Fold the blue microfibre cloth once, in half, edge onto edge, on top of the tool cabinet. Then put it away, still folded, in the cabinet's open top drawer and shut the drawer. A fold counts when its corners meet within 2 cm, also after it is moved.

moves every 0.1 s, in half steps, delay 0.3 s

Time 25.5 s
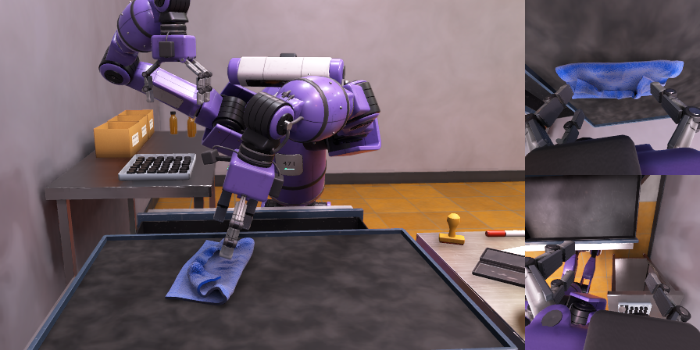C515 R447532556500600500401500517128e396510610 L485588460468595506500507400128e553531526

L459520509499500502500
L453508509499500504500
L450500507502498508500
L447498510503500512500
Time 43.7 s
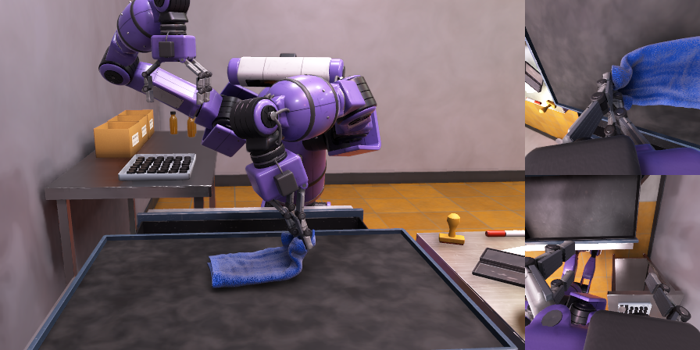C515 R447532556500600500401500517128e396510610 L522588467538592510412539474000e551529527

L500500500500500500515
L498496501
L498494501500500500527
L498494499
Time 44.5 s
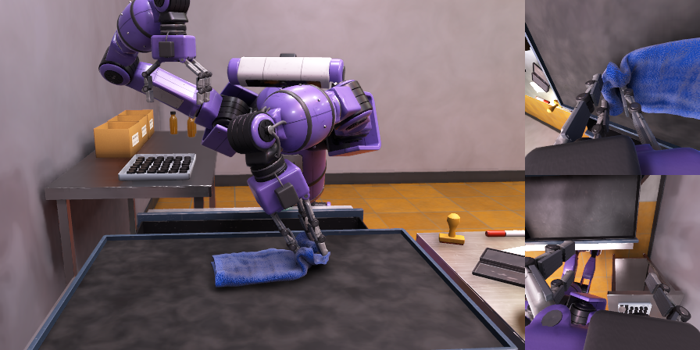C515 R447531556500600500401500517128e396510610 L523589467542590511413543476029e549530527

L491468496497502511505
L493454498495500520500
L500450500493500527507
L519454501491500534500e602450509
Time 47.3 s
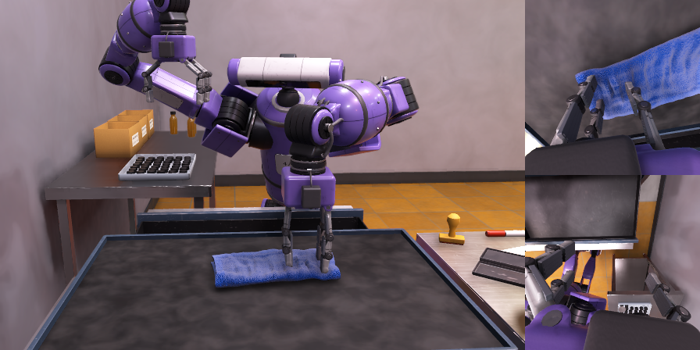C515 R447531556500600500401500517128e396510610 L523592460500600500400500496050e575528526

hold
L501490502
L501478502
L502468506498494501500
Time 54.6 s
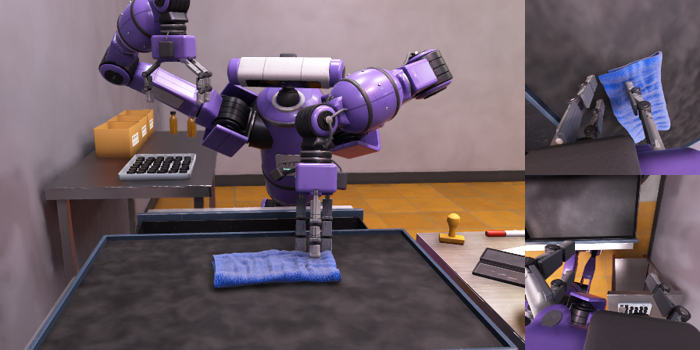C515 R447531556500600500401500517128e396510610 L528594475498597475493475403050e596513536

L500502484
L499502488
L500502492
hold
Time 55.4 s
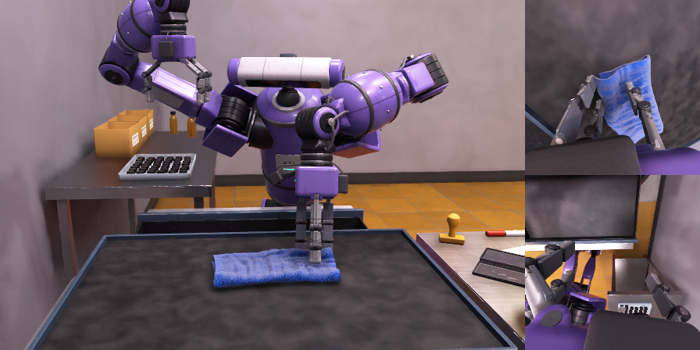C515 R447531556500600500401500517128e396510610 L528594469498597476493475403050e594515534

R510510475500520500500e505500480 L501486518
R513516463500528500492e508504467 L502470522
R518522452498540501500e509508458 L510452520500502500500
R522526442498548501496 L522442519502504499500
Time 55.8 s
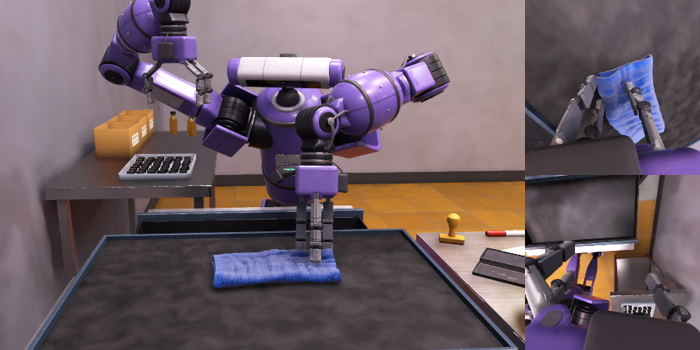C515 R448532554500600500403500523128e397510609 L528593471498597475493475403050e595514535

R524528435498550499500 L545442519506506498500
R525530433498552499496 L566448523507510496500e551484534
R526530435498554499500 L582454527510512497500e566500536
R526530435498554499496 L591458529510512497500e572516534
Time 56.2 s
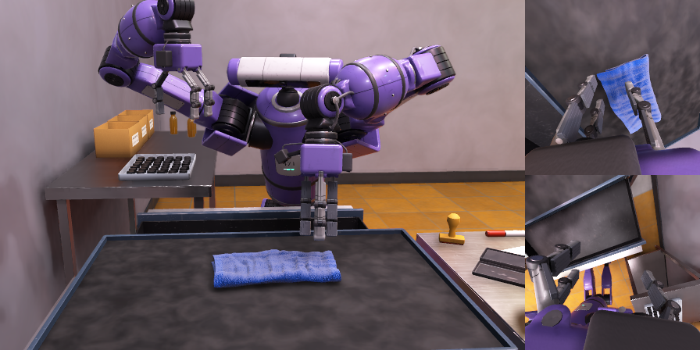C515 R453538541500600499417500556116e400510598 L533581476498597476491476403050e602510540

R525530433498552499500 L595460528509512495500e572524534
R525532431498552499496 L595458528509512495500e563524533
R525530433498554499500 L595458528512512497500e556516537
R525530433498554499496 L595458528512514497500
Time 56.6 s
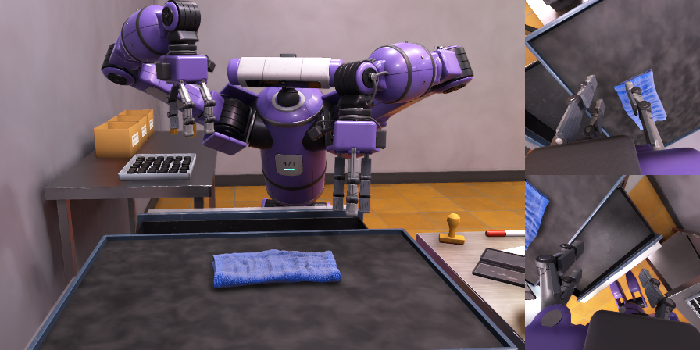C515 R458545526500600499447501585107e406509588 L552571482498598482481482403050e617512548

R525530433498554499500 L595456528510514497500
R523532434498554499496 L595458528510512497500
R523532434498552499500 L595458528509512495500
R525532433498552499496 L593458529509514495500
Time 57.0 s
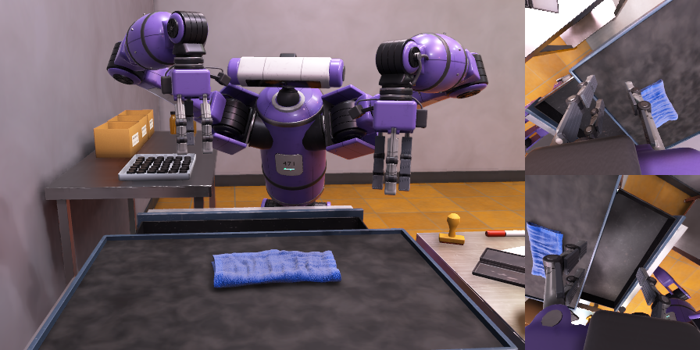C515 R464552511500600498485502599099e414508578 L573562488498599489471489405050e629515557

R526530435498554499500e543502459 L590460527512512497500
R525530433498554499496e546500463 L583462525510510497500
R523530434498554499500 L563472518508508498500
R523532434497554497496 L541482512506506498500
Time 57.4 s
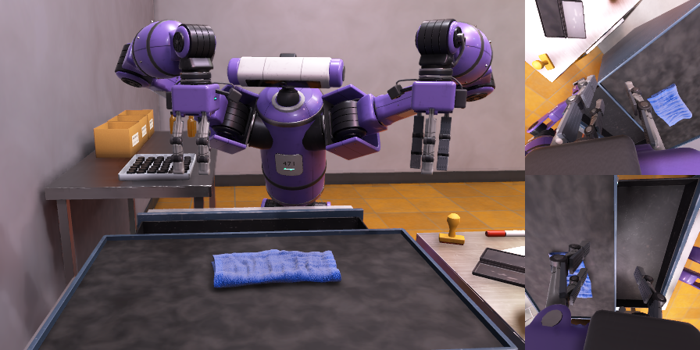C515 R469559497500600497526502597090e423509568 L593552495499600496462496408050e636518565

R523532434495552497500 L520492505
R525532433498552499496
R525532433498554499500
R525532433497554497496
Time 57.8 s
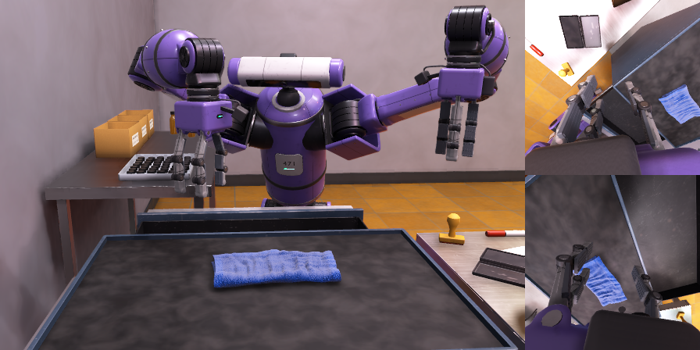C515 R474566482500600496562503578081e434512558 L603548498499600500457500409050e639518567

R523530434497552497500
R522530438498550499500
R521526447496542499497
R515520456496534499496
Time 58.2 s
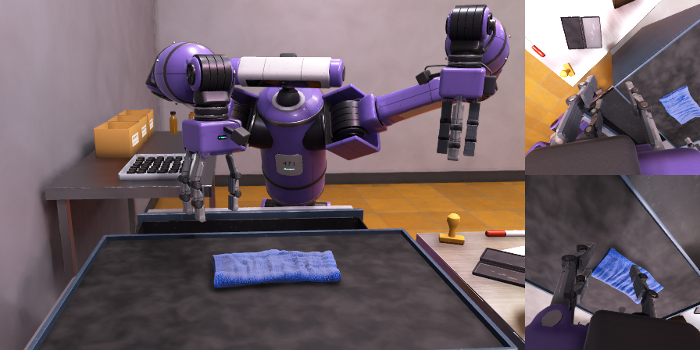C515 R480573468501600496588501547073e448518549 L603548498500600500458500409050e638518567

R509512471498524499500
R505508482498514501500
R504502491498506501500
hold
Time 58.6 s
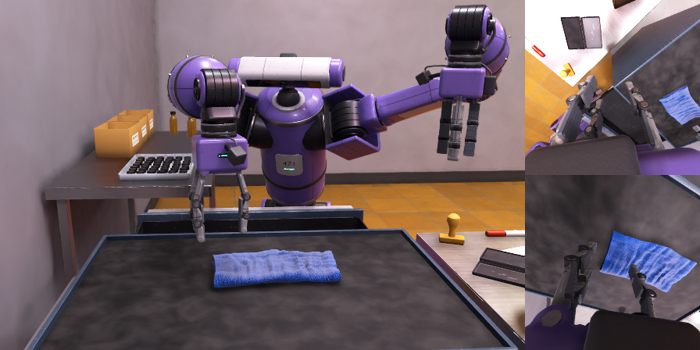C515 R483577459500600495597501524069e459524544 L603548498500600500458500409050e638518567

hold
hold
hold
hold
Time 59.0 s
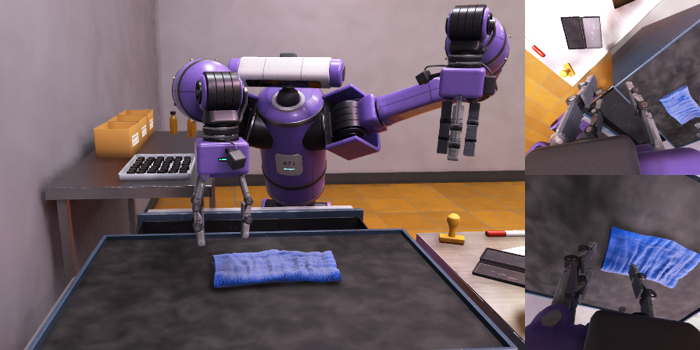C515 R484578458500600494598501519069e463526542 L603548498500600500458500409050e638518567

R499510498501500498500
R499522498503500495500
R498540499505500495500
R498552499506500492500
R500552500508500492500
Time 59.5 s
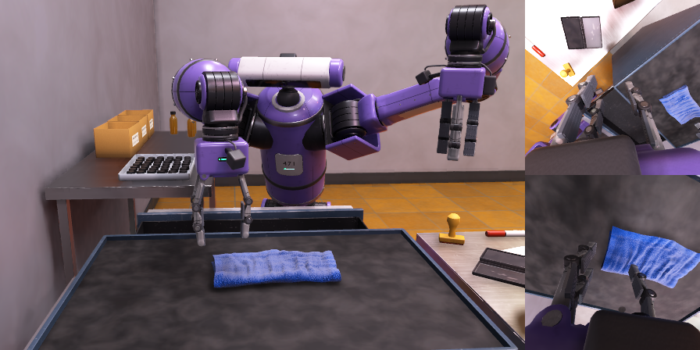C515 R484579457501600495598500519069e463527542 L603548498500600500458500409050e638518567

R500546500507500494500
R502536499503500497500
R500528500502500499500
R500518500
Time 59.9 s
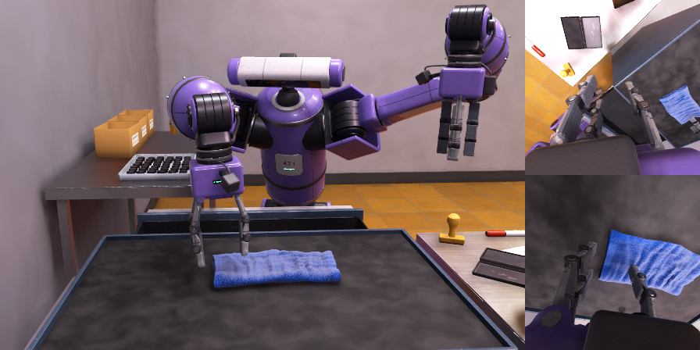C515 R484589457507600500598493519069e464535540 L603548498500600500458500409050e638518567

R499512498
hold
R500502500502500499489
R502502501
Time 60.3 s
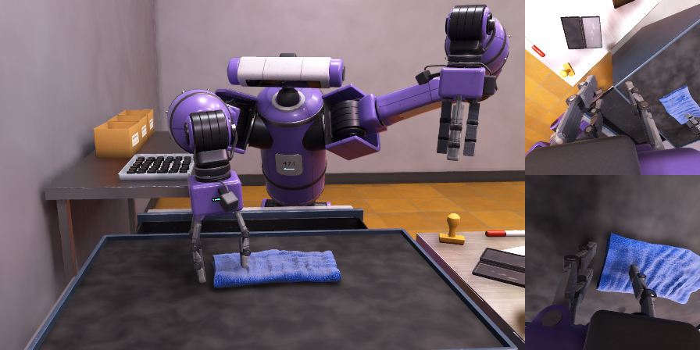C515 R484595457508600501598492519069e464537539 L603548498500600500458500409050e638518567

R506500500501500498477
R506500500501500496500
R506500500501500496476
R504502501500500494500
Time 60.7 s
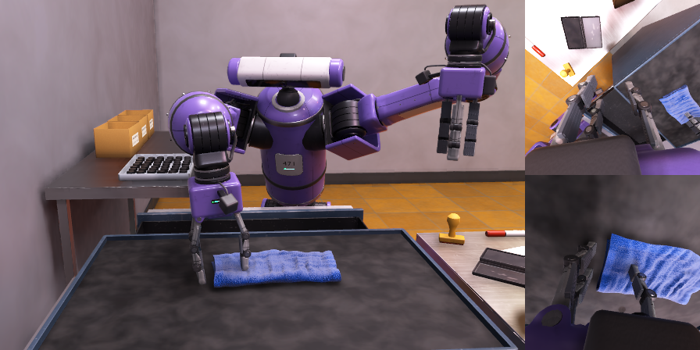C515 R484595457508600502598492519065e466538539 L603548498500600500458500409050e638518567

R506502500500500494490
R504502501502500491490
R507504502503500489490
R507504502503500489490
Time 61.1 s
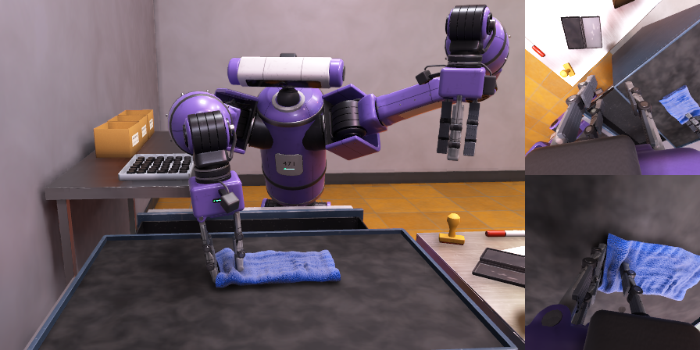C515 R485595457513599502597487519033e465538539 L603548498500600500458500409050e638518567

R506506500502500491491
R506506500501500496493
R507508502500500500495
R506508500
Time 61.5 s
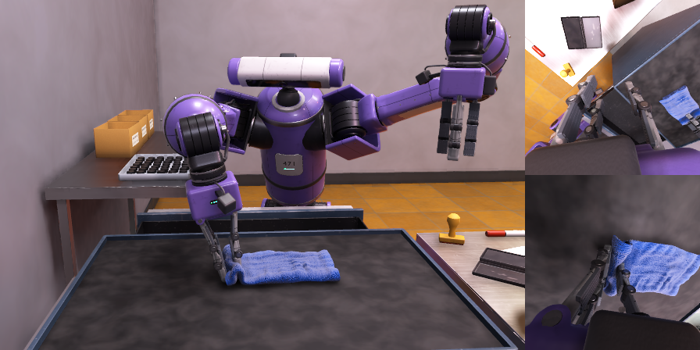C515 R487595458520598504596479519013e465540539 L603548498500600500458500409050e638518567

hold
R502508499
R502506499
R502500501501500502490
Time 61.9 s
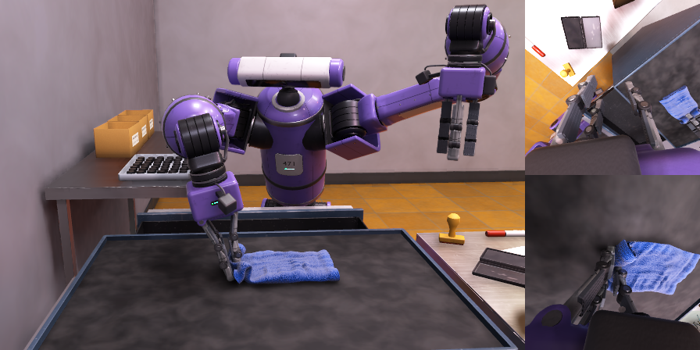C515 R488595458521598504596478519005e464540539 L603548498500600500458500409050e638518567

R504492501499500504500
R508478500496500509500
R511462503493500512500
R516452504492500515500
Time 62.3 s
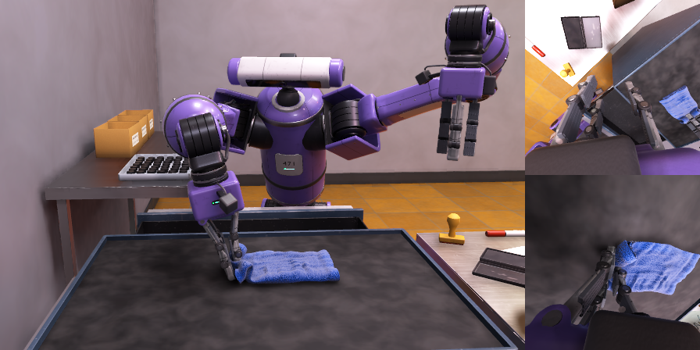C515 R488594458520598504596480519004e464539539 L603548498500600500458500409050e638518567

R516450504494500516500
R516462504495500514500
R511476501496500509500
R502488499
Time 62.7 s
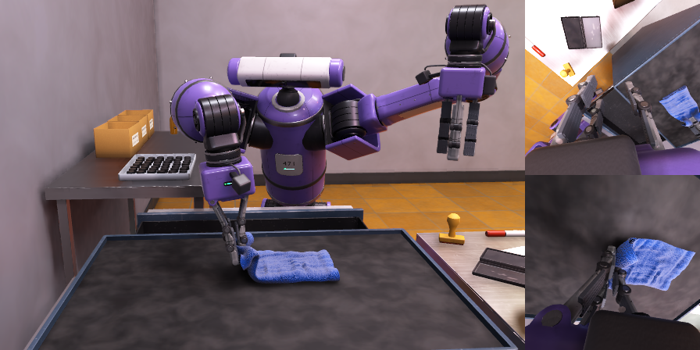C515 R491585459509600499598491520003e465531541 L603548498500600500458500409050e638518567

hold
hold
hold
R504492501498500501500
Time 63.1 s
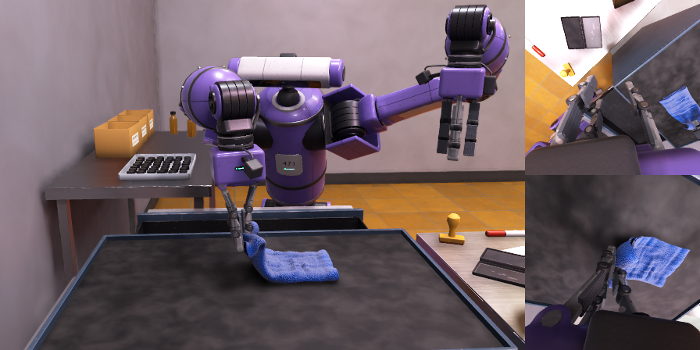C515 R493582459505600497598495520003e466528541 L603548498500600500458500409050e638518567

R509480504496500501500e496474509
R516460506492500502500e497460511
R521444509490502503500e497458511
R529432515491502505500
R532426525493500504500
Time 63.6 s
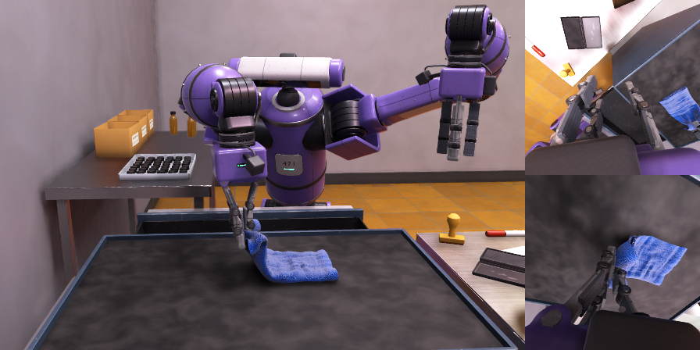C515 R494579459505600495598496520003e465524543 L603548498500600500458500409050e638518567

R533424537499500502500
R532428549504502501500
R535432561509502502500
R535434567513502503500
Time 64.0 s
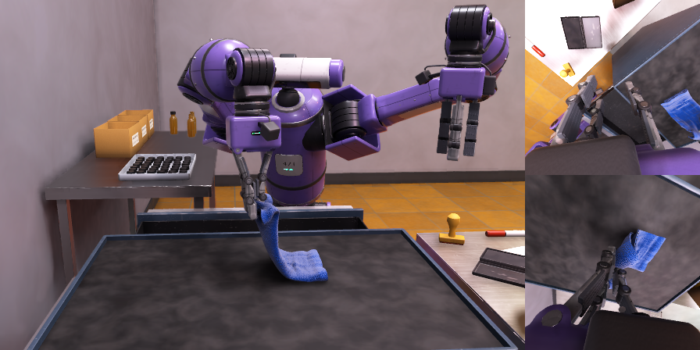C515 R500564464502599489598500519003e465513547 L603548498500600500458500409050e638518567

R532442572513502503500
R529454577511502501500
R527468584508504500500
R525482591506506500500
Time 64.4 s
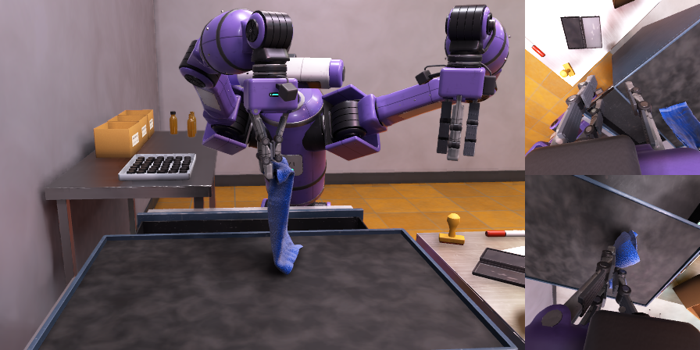C515 R507550475501600494598500518003e466506551 L603548498500600500458500409050e638518567

R522494598504506501500e453460540
R521502600502506499500e449472535
R521510600502506499500e448492522
R520518596502506499500e453510509
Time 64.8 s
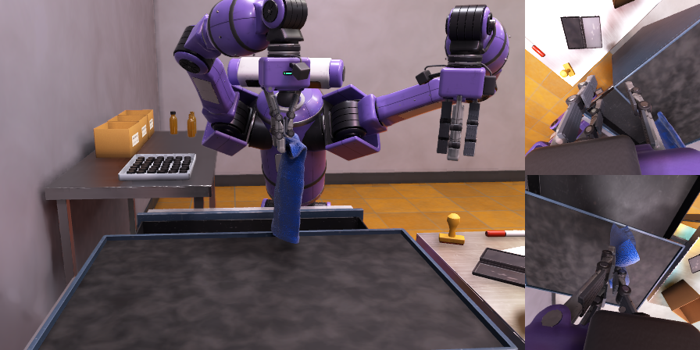C515 R513543493500600499599500515003e460498557 L603548498500600500458500409050e638519567

R520526590504506499500e458522499
R516538583504506499500e465524495
R509550570e468520498
R499560558502504499500e465528495
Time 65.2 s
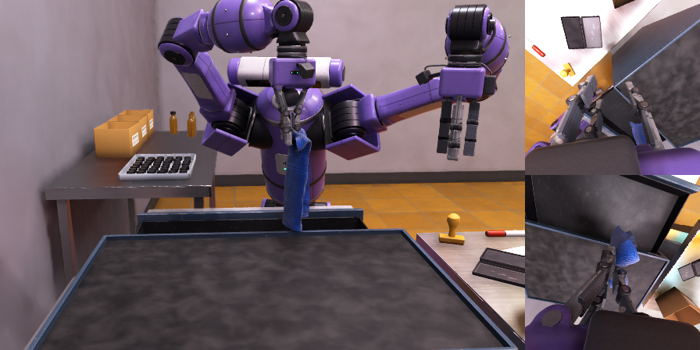C515 R518545517500600499599501511003e447496563 L603548498500600500458500409050e638518567

R482568540e458544489
R465572522
R448574508
R440574500
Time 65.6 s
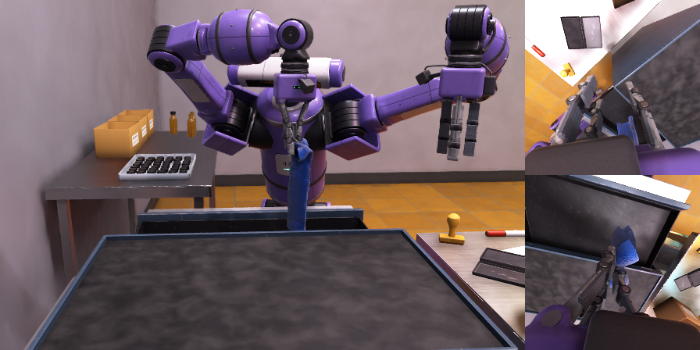C515 R519557532500600499600501508003e439502562 L603548498500600500458500409050e638519567

R437574497
R438574494501502502500
R438570494500502506500
R439568496499500513500e474520509
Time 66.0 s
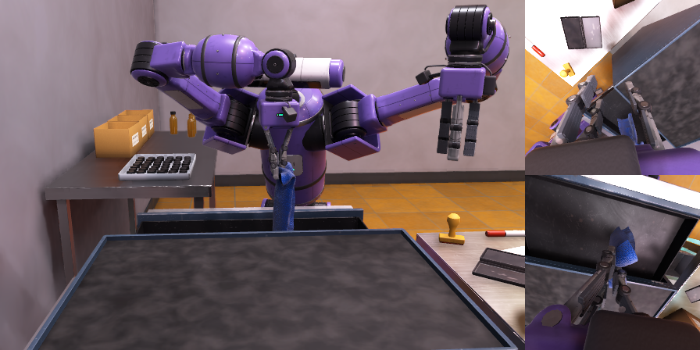C515 R508573533500600500600500508003e427512563 L603548498500600500458500409050e638519567

R439564496498500517500
R439562496498500521500
R439562496498500523500
R441560495498502523500
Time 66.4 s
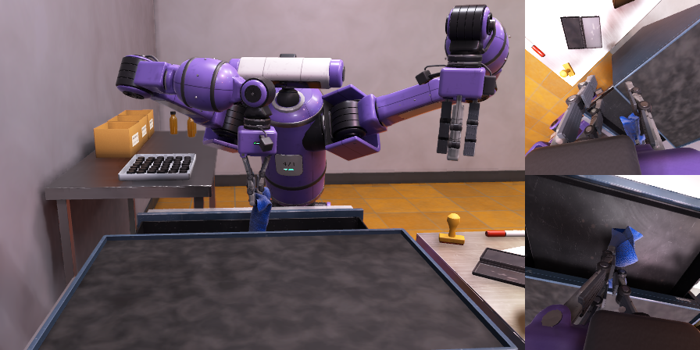C515 R494588532494600500600506508003e420517565 L603548498500600500458500409050e638518567

R443554497499502521500
R445548496499500519500e497512497
R447542496498500517500
R449536495498500517500
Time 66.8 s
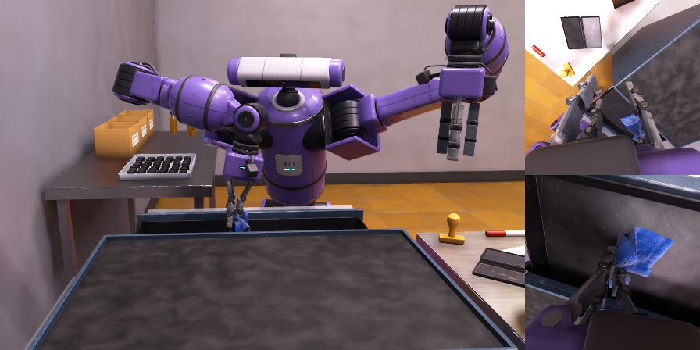C515 R481602531478598499597522507003e419522564 L603548498500600500458500409050e638518567

R449534497498500515500
R449534497498500515500
R454530498497500513500
R462524498499500511500
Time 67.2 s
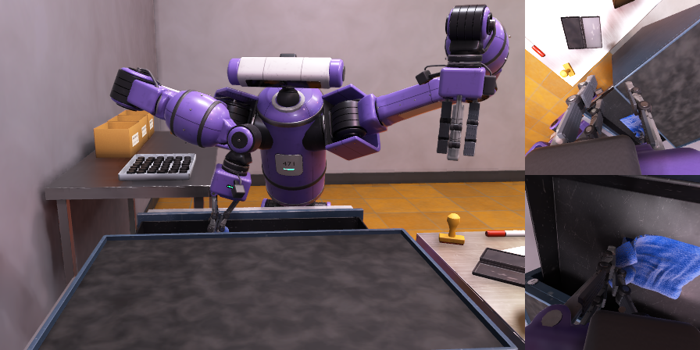C515 R469611530466594498594534507003e417525564 L603548498500600500458500409050e638518567

R472516497500500508500
R483510498500500506510
R494504500499500504505
R500498500501500502516
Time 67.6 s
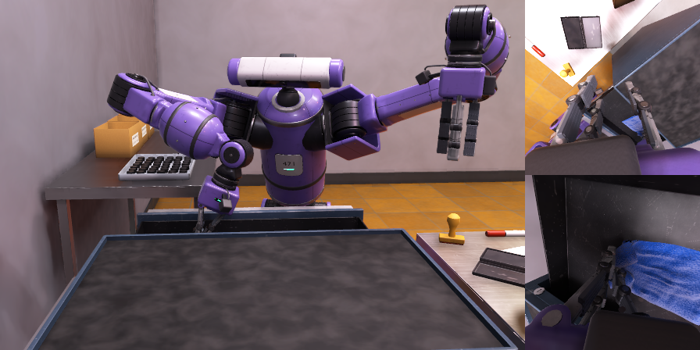C515 R460617530459591497591542506003e415528565 L603548498500600500458500409050e638518567

R502496499
R502494499500500500523
R502494501
R502496501500500500527
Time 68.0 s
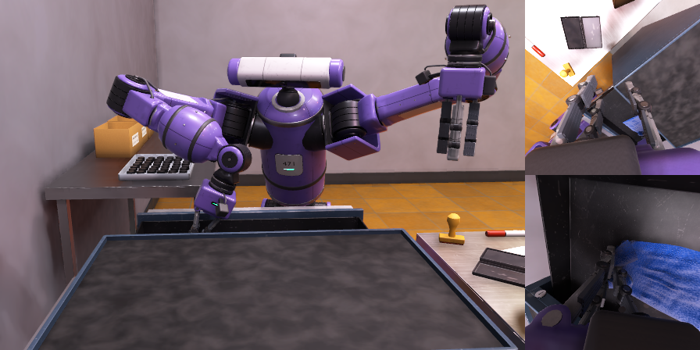C515 R458617530457590497590543506013e415528564 L603548498500600500458500409050e638518567

R502496499
R504492499499500498513
R510478499498500494500e500482508
R517460502499500490500
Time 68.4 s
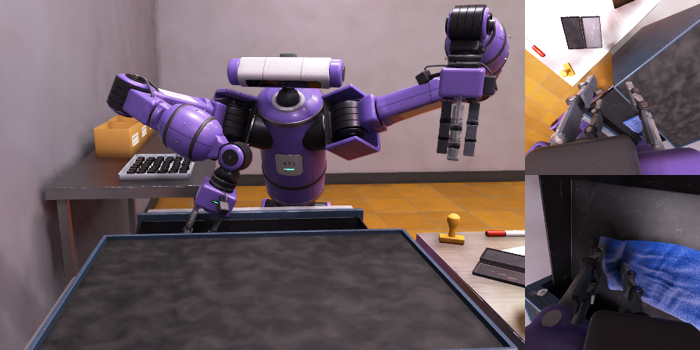C515 R459616530457590497590543506047e415528564 L603548498500600500458500409050e638518567

R524440504502500485500
R526428503503500481500
R521418501501500475500
R515412500502500470500
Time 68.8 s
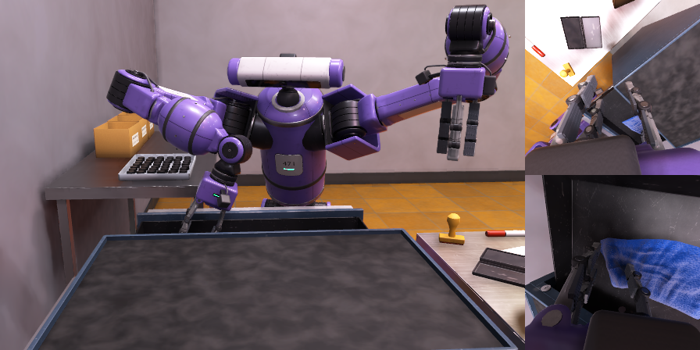C515 R461612530460592497592540506054e415525566 L603548498500600500458500409050e638518567

R509410502503500466500e462480560
R506418500503500466500e464486558
R502450499502500477500e478496535
R499484498e493498512
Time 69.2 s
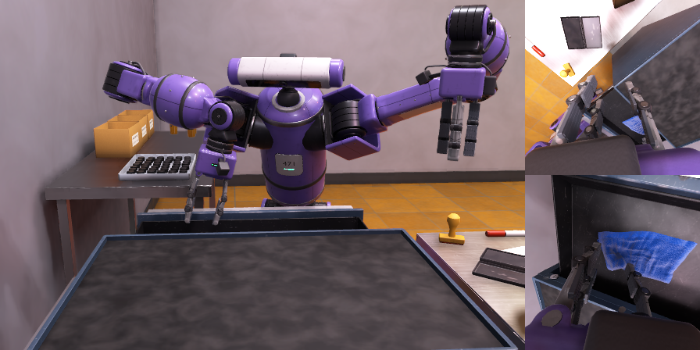C515 R466594530478597498597522507054e409520576 L603548498500600500458500409050e638518567

hold
hold
hold
hold
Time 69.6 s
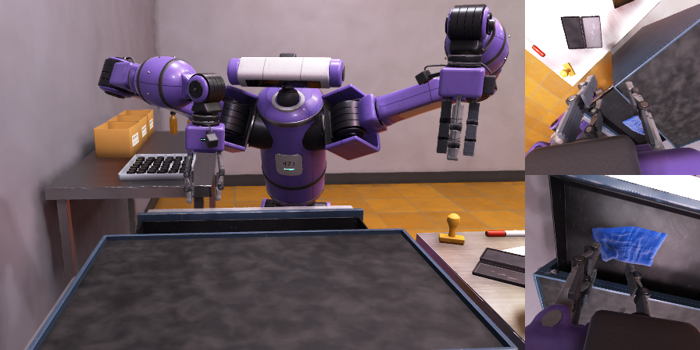C515 R466582530495600499600505507054e404518584 L603548498500600500458500409050e638518567

R500486500500500494500
R502474499501500489500
R502480499
hold
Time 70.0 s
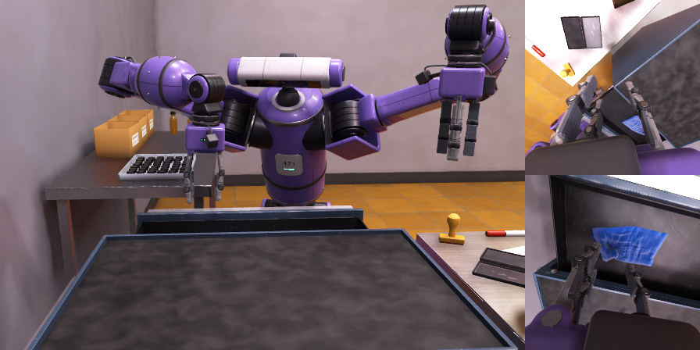C515 R466582530495600500600505507054e404518584 L603548498500600500458500409050e638518567

R500500500499500498500
R500500500
hold
R500502500
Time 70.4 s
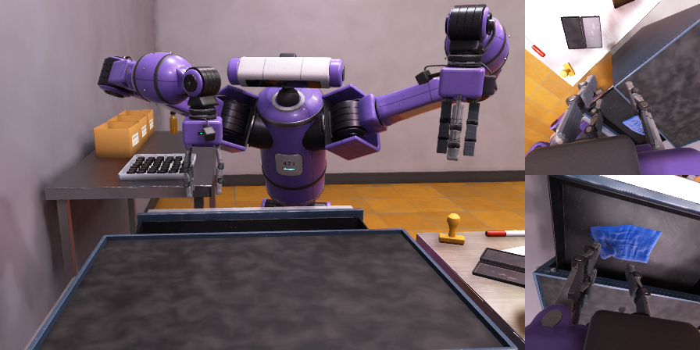C515 R467579530500600500600500507054e403518586 L603548498500600500458500409050e638518567

R499512498502492499500
R496528495503484495500
R492548488506472490500
R489566484506460486503
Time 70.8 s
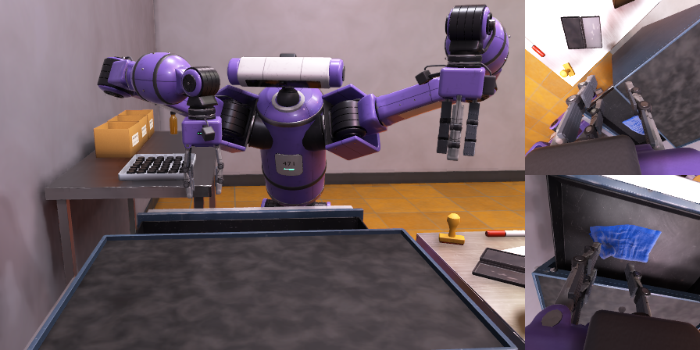C515 R467579530500600500600500508054e403518585 L603548498500600500458500409050e638518567

R489578482506454484500
R489580482504454484504e493536489
R492574488503462487500e495528491
R494568493500470492500
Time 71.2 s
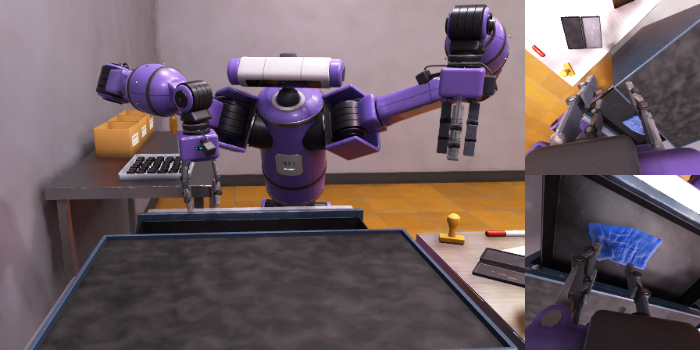C515 R465591528508600505594491532054e400526584 L603548498500600500458500409050e638518567

R496560499499478496500
R498554501499486498500
R498544501
R498538499500498500500
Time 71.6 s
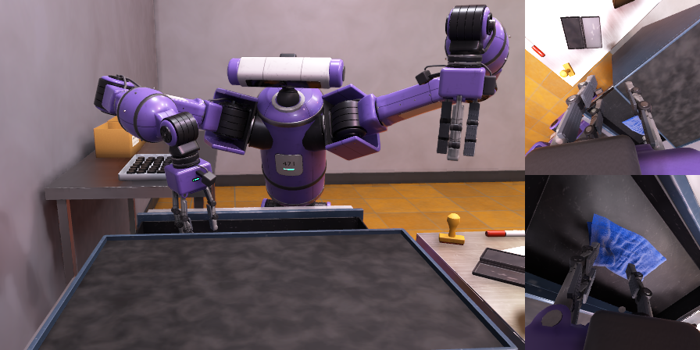C515 R463607525514598510581482556058e400532581 L603548498500600500458500409050e638518567

R498530499
R498526499
R498518499
R499512498
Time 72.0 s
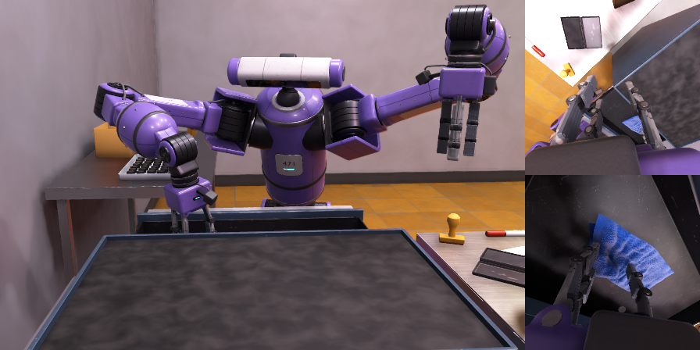C515 R463616525514598511578482559058e400536580 L603548498500600500458500409050e638518567

hold
hold
hold
R495504497500508500500
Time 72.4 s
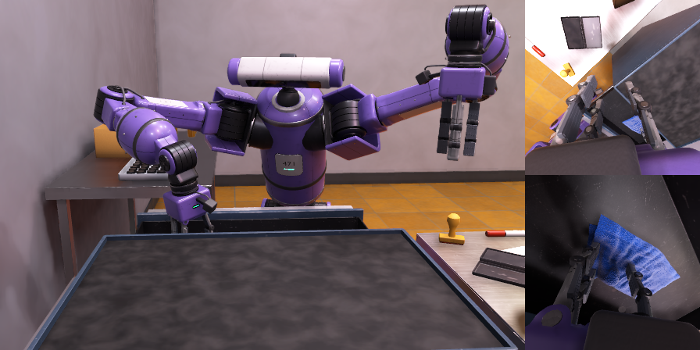C515 R463619525514598511578482559058e400537579 L603548498500600500458500409050e638518567

R489504491500520500500
R482504486499532498500
R476504482499540498500e495492512
R472504481502544499500e495490512
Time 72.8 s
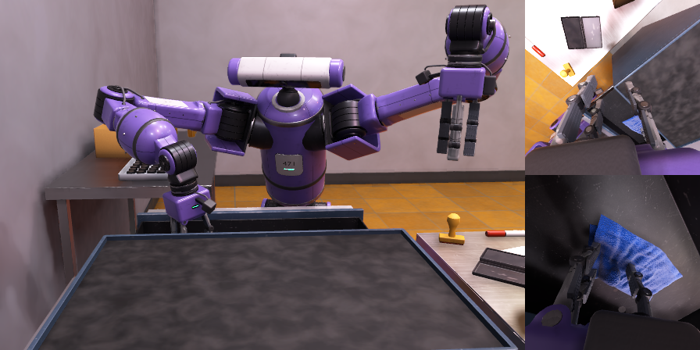C515 R462620524514599509582483554057e400537580 L603548498500600500458500409050e638518567

R471502483502546499500e492498515
R469502486500542500500
R466502489500536500500
R459502495500526500500
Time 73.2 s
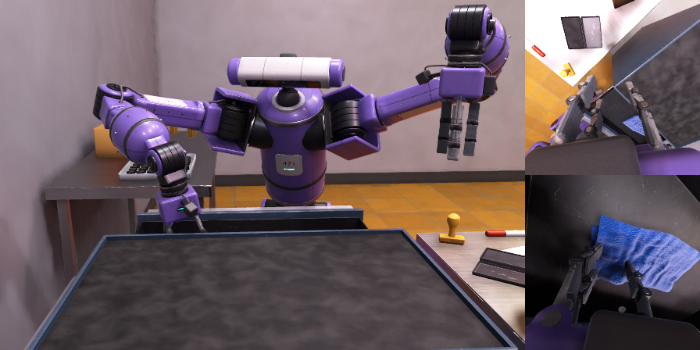C515 R456620520517598505595482526057e398536583 L603548498500600500458500409050e638518567

R458502499500516500500
R465502499500510500500
R473502501
hold
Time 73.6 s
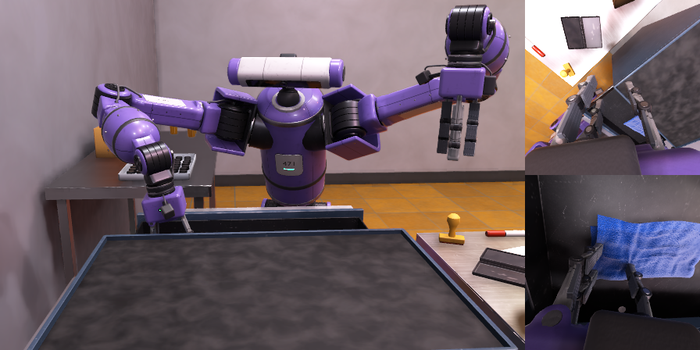C515 R448620518518598501598482507057e395536587 L603548498500600500458500409050e638518567

R494502502
hold
hold
R499498502 L495502504500508500500
